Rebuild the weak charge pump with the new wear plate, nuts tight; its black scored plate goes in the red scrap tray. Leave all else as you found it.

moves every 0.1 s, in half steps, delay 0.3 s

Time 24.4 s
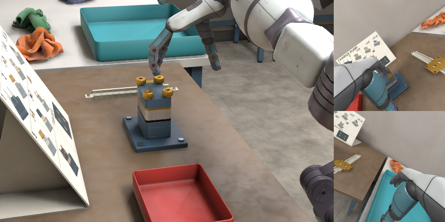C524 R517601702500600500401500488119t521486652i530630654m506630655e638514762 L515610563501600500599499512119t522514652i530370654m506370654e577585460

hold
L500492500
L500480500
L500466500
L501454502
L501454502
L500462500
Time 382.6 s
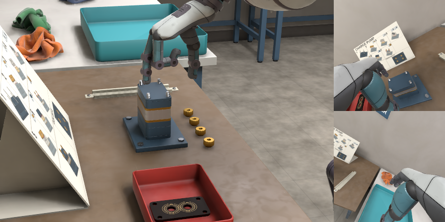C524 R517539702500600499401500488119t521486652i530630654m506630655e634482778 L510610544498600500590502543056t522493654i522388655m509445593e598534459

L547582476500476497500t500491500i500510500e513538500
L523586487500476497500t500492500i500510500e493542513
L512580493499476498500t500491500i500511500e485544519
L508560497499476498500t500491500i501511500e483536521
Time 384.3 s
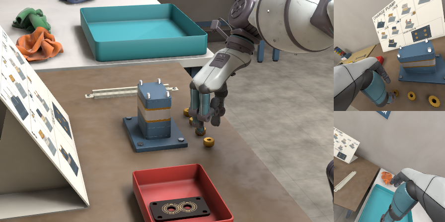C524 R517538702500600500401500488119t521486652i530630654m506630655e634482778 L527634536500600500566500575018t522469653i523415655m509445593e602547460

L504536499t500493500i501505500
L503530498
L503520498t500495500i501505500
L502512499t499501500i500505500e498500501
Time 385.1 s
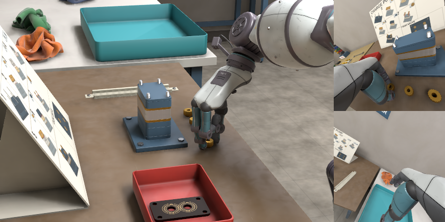C524 R517538702500600500401500488119t521486652i530630654m506630655e634482778 L528644535500600500566500575010t521463654i523421655m509445593e602552462

L499502498t501484495m500500496
Lm500500496
Lm500500496
Lt502485496m500500496
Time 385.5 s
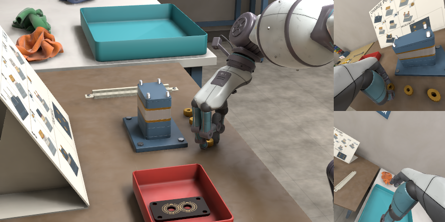C524 R517538702500600500401500488119t521486652i530630654m506630655e634482778 L528644535500600500566500575007t522461653i523422654m509445588e602552462

hold
L500494500m500500496
L500486500
L500470500
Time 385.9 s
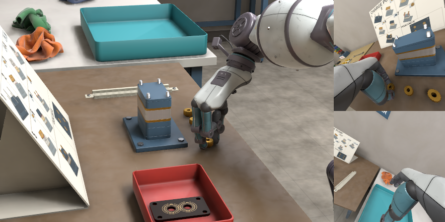C524 R517538702500600500401500488119t521486652i530630654m506630655e634482778 L528644535500600500566500575007t521461653i523422654m509445583e602552462

L500456500i502515495m500499498
L497440500e500470490
L494426502e497464490
L487412503e495460491
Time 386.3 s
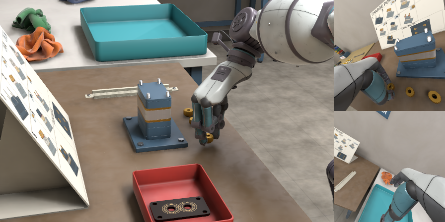C524 R517538702500600500401500488119t521486652i530630654m506630655e634482778 L528639535500600500566500575007t521461653i523422655m509445579e603550461

L481404502e492460493
L461408502e481460502
L441420505e469468512
L418450508e454480526
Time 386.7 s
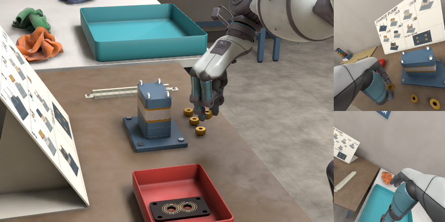C524 R517538702500600500401500488119t521486652i530630654m506630655e634481778 L526622536499600500566500575007t521461653i523422654m509444578e602542459

L406480510e447492533
L406496510e449500535
L418498508e457500533
L434500506e466502529
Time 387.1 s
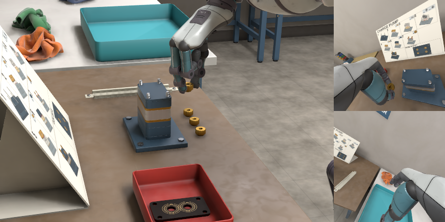C524 R517538702500600500401500488119t521486652i530630654m506630655e634481778 L514611537500600500566500575007t521461653i523422654m509444578e597537461

L450500504e474502522
L470508503e484504512
L486508501
L494506499
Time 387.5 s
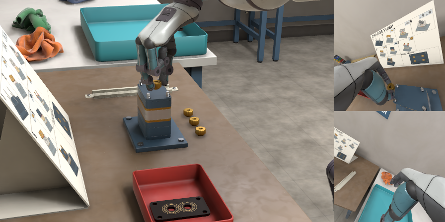C524 R517538702500600500401500488119t521486652i530630654m506630655e634481778 L496611538501600500566500575007t521461653i523422654m509444578e586537470

L497504500
hold
hold
hold
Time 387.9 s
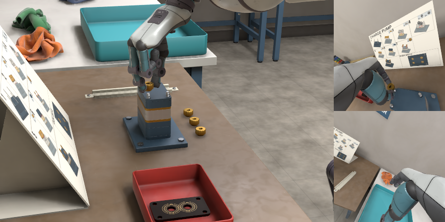C524 R517538702500600500401500488119t521486652i530630654m506630655e634482778 L494612539500600500566500575007t521461653i523422654m509444578e585538470

hold
hold
L499502498
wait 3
L503504500
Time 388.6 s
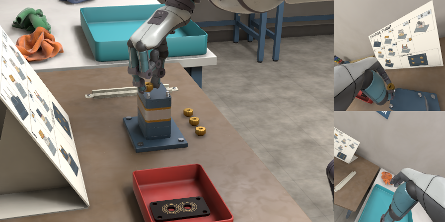C524 R517538702500600500401500488119t521486652i530630654m506630655e634482778 L494612538500600500566500575007t521461653i523422654m509444578e585538471

L506508501
L504512499
L500510500
L500512500
L500514500500502500500
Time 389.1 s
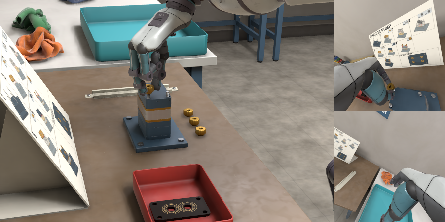C524 R517539702500600500401500488119t521486652i530630654m506630655e634482778 L495614539500600500566500575007t521461653i523422654m509444578e585539470

L499510498500518500500
L499502498500538500500
L498502497500564500500e545476457
L496504495500584500500
